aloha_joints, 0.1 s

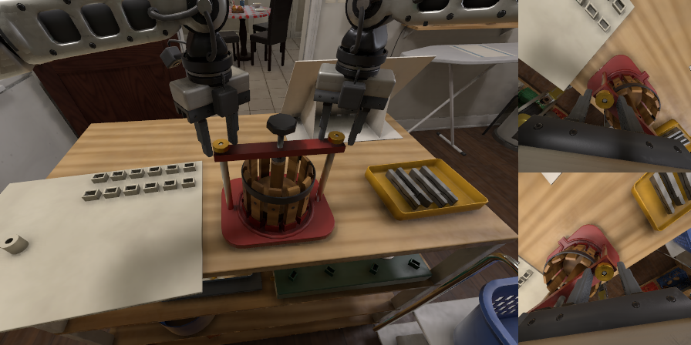R joints 118 24 -115 84 -64 81 65, 489 -109 220, 1 0 -100, -21 -98 0, 45. L joints 103 32 -90 98 -78 95 -68, 441 111 221, 0 0 -100, 72 -69 0, 45. Torso joints 476. Base. Head 5 44. Camera 122 8 463, 71 7 -70, 10 -100 0
[1.800, 0.560, -1.575, 1.703, -1.368, 1.664, -1.184, 0.41, 2.059, 0.416, -2.000, 1.472, -1.109, 1.418, 1.139, 0.41, 0.476, 0.000, 0.000, 0.000, 0.096, 0.771]

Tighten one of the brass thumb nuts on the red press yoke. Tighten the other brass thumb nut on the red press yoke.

[1.812, 0.565, -1.592, 1.704, -1.355, 1.646, -0.719, 0.41, 2.015, 0.434, -1.934, 1.473, -1.158, 1.454, 0.687, 0.41, 0.476, 0.000, 0.000, 0.000, 0.098, 0.770]
